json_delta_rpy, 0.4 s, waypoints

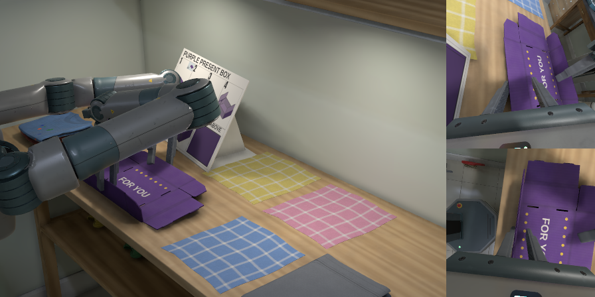R 475 19 840, 6 25 -97, 99 -14 2, 29. L 662 7 838, -54 -40 -74, -83 12 54, 60. Base. Camera -564 -1524 1754, 64 65 -41, 71 -71 -3

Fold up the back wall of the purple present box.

{"right": {"position": {"x": 17.6, "y": -1.9, "z": 0.4}, "rotation": {"roll": 2.5, "pitch": 1.4, "yaw": 0.1}, "grip": 0.45}, "left": {"position": {"x": -0.7, "y": 0.1, "z": 0.5}, "rotation": {"roll": 0.0, "pitch": 0.0, "yaw": -0.1}}}
